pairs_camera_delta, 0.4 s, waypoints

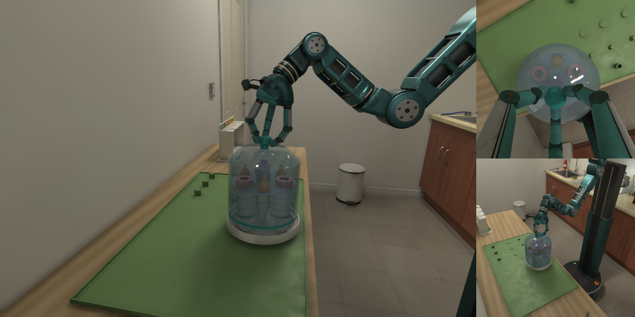R 70 -52 701, -19 93 33, 90 3 44, 29, tips 0 -23 152, 20 11 152, -20 12 152. Base. Camera 421, -1 -96 -30

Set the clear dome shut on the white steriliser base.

position x=+3 y=+12 z=+5 grip=-15 thumb thumb_x=+0 thumb_y=+15 thumb_z=-7 index index_x=-17 index_y=-15 index_z=-10 middle middle_x=+17 middle_y=-11 middle_z=-10 | base forward=+0 left=+0 turn_left=+0.0
